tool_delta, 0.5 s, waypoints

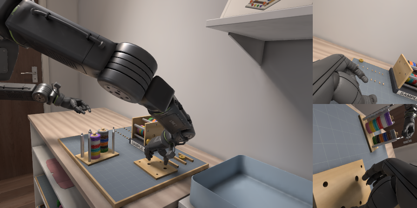R 24 350 706, 15 91 38, -89 -5 45, 52, tips 13 7 104, 17 72 106, 3 71 105, -10 73 102, -23 74 92. L -316 242 942, 79 52 -32, -37 -1 -93, 15, tips 13 -20 104, 13 -59 105, 6 -37 62, -8 -33 55, -18 -33 49. Base. Camera 401, 1 20 98, 100 -6 0

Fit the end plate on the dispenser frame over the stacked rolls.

R507499515500500500501i500501500m500499500r500500500l500500500 L500501500500500500501t500500500i500500500m500500500r500500500l500500500 B500500500
